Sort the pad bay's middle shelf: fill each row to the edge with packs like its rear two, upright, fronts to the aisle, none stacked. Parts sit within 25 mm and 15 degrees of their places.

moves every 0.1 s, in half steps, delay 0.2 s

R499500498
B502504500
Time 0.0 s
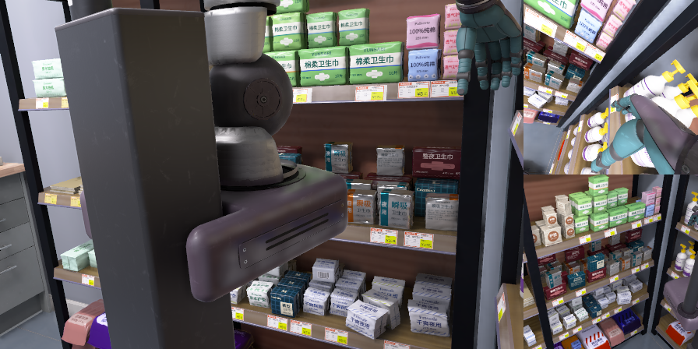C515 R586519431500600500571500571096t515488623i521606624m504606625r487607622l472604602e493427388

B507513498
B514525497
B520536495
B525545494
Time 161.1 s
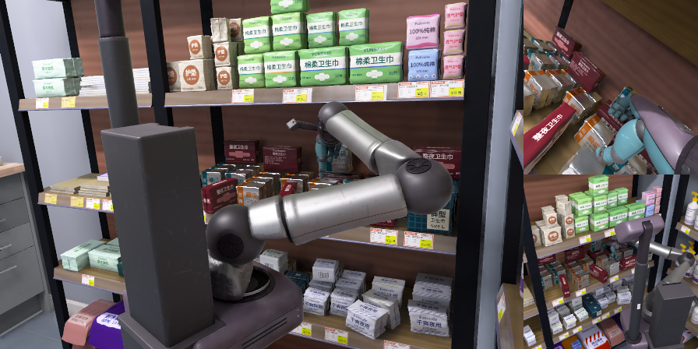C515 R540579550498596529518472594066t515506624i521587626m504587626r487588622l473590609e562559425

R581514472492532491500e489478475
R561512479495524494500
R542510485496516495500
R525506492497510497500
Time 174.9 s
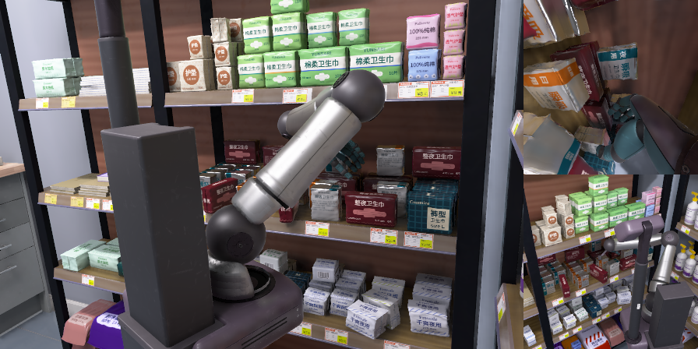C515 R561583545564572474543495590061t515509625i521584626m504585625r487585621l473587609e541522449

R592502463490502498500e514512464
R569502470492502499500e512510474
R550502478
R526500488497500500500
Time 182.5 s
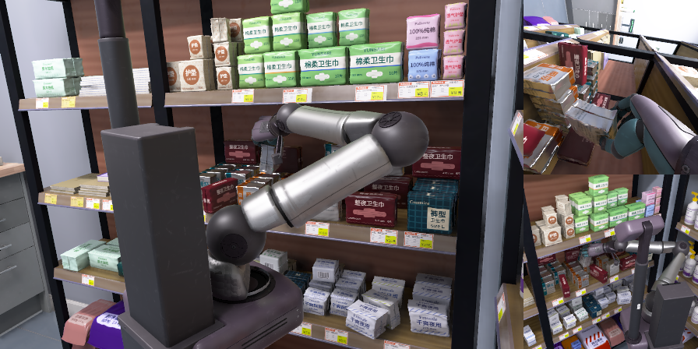C515 R493563567519548586405487528030t516523624i521569626m504568625r487563622l473564609e559549445

R376502522508436509500e489656652
R379500522507436508500e463640653
R385496520505436506500e444614646
R392496519504436502500e429584635
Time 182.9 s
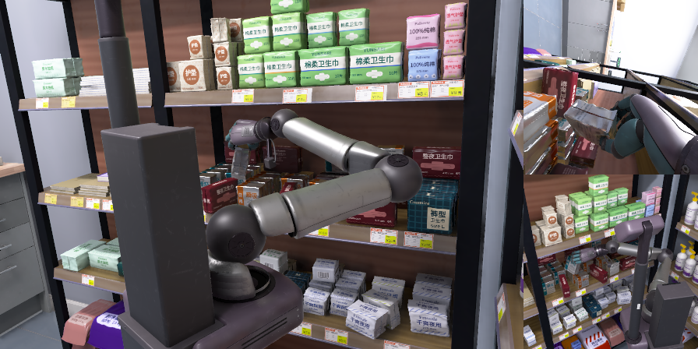C515 R471564572485544588402481492030t516523624i521569626m504568625r487563622l473564609e560575470

R399498518503434497500e419560626
R409506518502436490500e412532616
R420516514500438484500e410508604
R431528512500440476500e409484594
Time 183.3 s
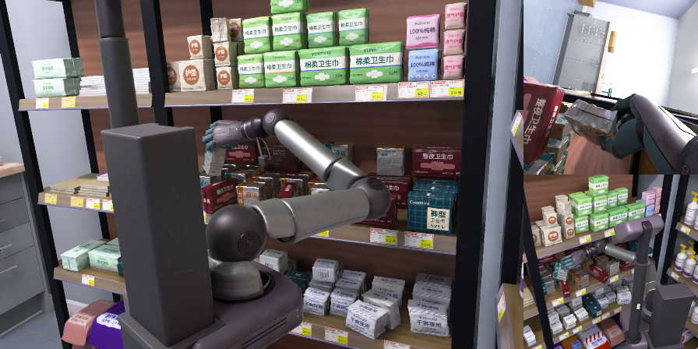C515 R452564575453543577412481456030t516523624i521568626m504568625r487563622l473564609e547586492

R443538510504444468500e415468582
R451552511507448462500
R458560507510452460500
R466568506513458457500
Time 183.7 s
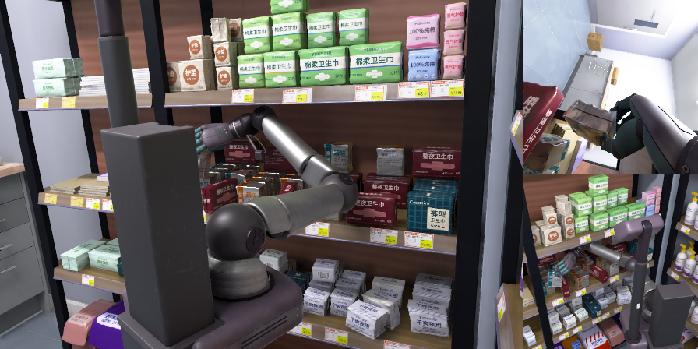C515 R440570578436551558430493429030t516523624i521568626m504568625r487563622l473564609e533583507

R471570506516462457500
R478566506515470463500
R485558505514478470500e459486523
R494546505510486478500
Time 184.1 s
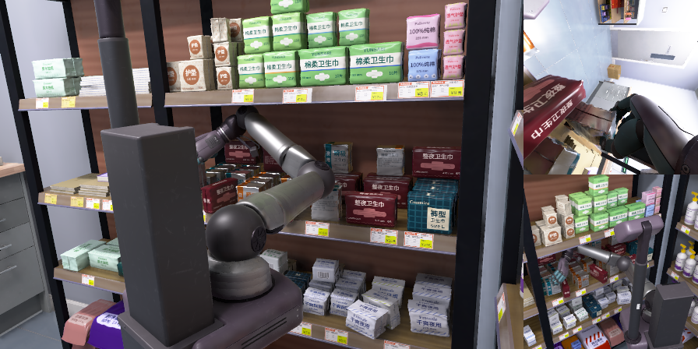C515 R434582579437563546451514414030t516523624i521568626m504568625r487563622l473564609e522576514

R498538507507492486500
R502530509
R504524507r500499500
R504514505t499501500i499500500m500501500r500502500l500503501
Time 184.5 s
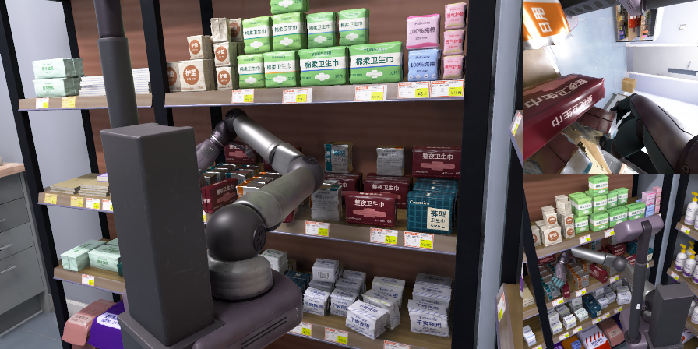C515 R433590580441568544461524411030t516523624i521568626m504568625r487563622l473564609e519576515

Rt499495500i500506500m500507500r500511500l500510501
Rt499490500i500512500m500512500r500517500l499517500
Rt500489500i500512500m500512500r500513500l500515499
Rt500492500r500511499l500511499
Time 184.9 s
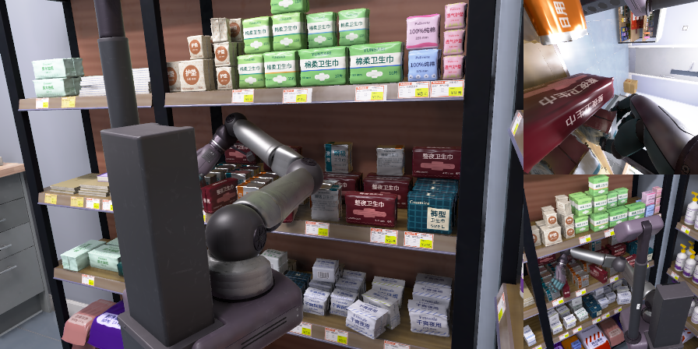C515 R433593582441568544461524411037t515521624i521572626m504572625r487568622l473570610e519577516

Rm500503500l500506500
Rt500499500l500503500
Rr500501500
hold
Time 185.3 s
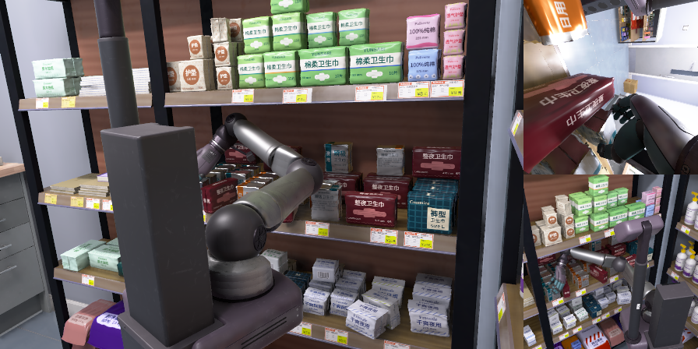C515 R433593582441568544461524411056t515511624i521582626m504582625r487582621l472584609e519577516

hold
hold
hold
hold
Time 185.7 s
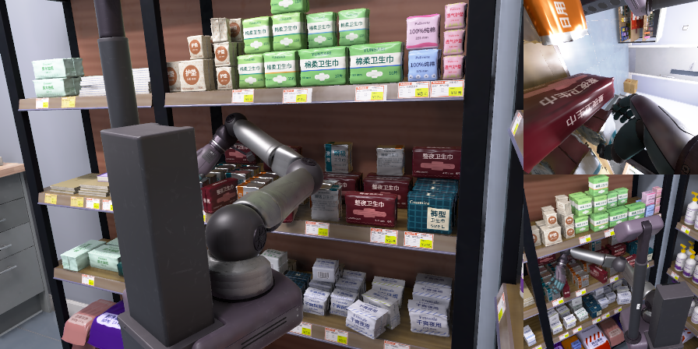C515 R433593582441568544461524411056t515511624i521582626m504582625r487583621l472584609e519577515

hold
R502488496498500501500
R502478496494500502500
R500466497493500504500
R500462497490500504500t500495500i500505500m500505500r500505500l500505500
R502464496490506504500
R508468493490514501500
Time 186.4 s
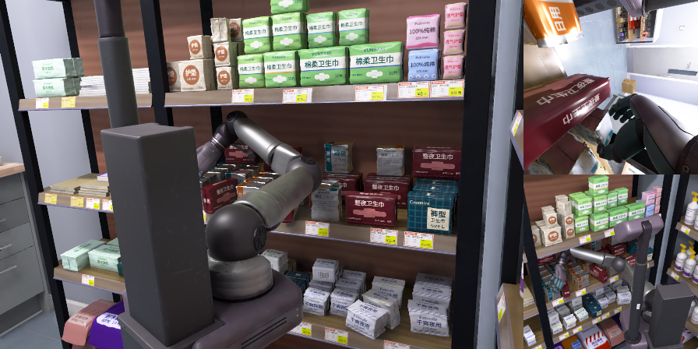C515 R433590581440568542461521410056t515511624i521582626m504582625r487583621l472585609e517575516

R513476491487530500500e527498485
R522482489484544500500e546500476
R531490487479556500500e559502467
R534492484474562501500
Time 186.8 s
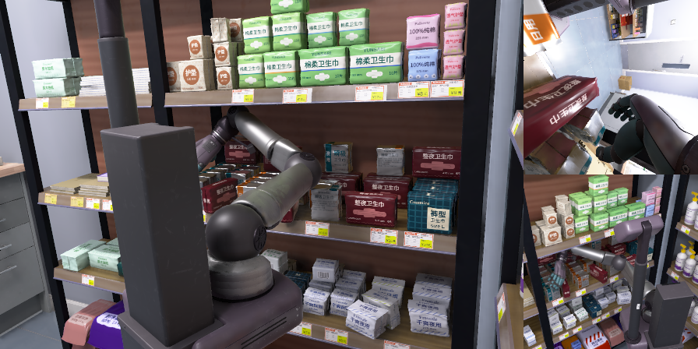C515 R435585581444571543451514414065t515507624i521587626m504587625r487587621l472590609e521573514

R537496484469564501500
R538496486464564502500
R539496487463562503500
R539496487460560506500e541482465
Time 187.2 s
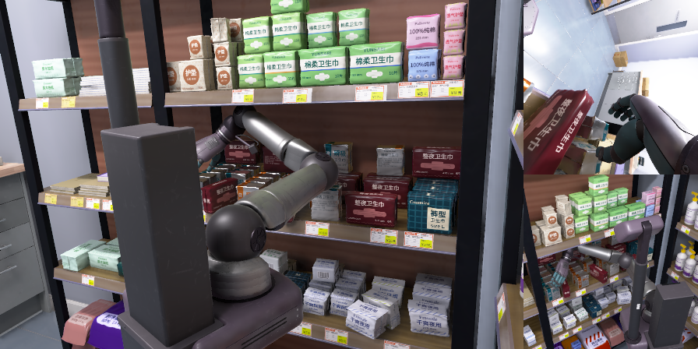C515 R441584579461578549424502435065t515507624i521587626m504587625r487587621l472589609e531571507

R539496487457558505500e535484467
R539496490454558508500
R537496491454556508500
R536496493453556509500
